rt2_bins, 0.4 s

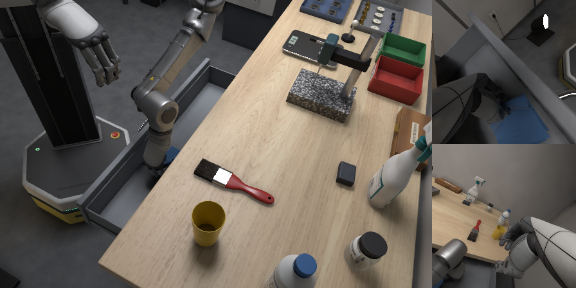R 553 232 1179, 12 13 -98, 86 48 17, 32, tips 15 27 134, 25 75 135, 6 75 135, -11 75 131. L 528 346 778, -25 37 -90, -63 64 44, 0, tips 18 -47 133, 26 -61 136, 6 -64 134, -11 -58 131. Camera 1122 248 1618, -57 27 -78, 32 94 9

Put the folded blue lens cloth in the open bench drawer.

0 128 128 128 128 128 128 177 128 128 128 128 128 128 128 128 128 128 128 128 135 121 125 128 128 128 255 128 127 127 128 128 128 128 128 128 128 129 128
